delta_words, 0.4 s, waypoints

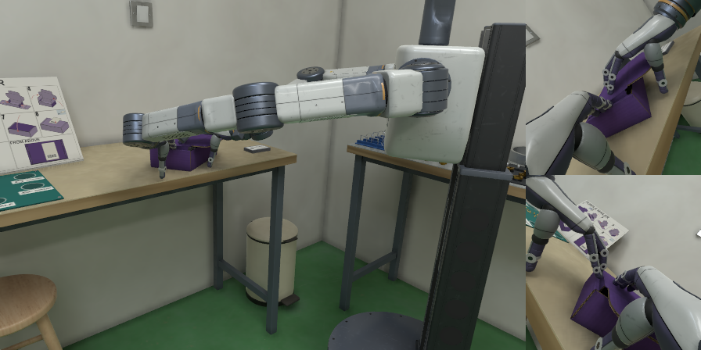R -200 313 1184, -57 81 15, -78 -59 21, 96, tips 15 -13 123, 21 101 125, 4 106 126, -12 107 121, -28 105 102. L -269 319 1103, 1 88 47, -6 47 -88, 96, tips 15 12 123, 21 -107 123, 4 -109 124, -13 -107 122, -28 -103 103. Camera 1186, 1 31 95, 100 -3 0

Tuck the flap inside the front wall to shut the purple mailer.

R right 8 up 2 near 2 tipnear 2 tipright 7t499500500i500493502m500501500r500500500l500499500 L down 28 near 3 tipnear 5 tipright 1 close 6t500499500i501500499m500534500r500500500l500499500
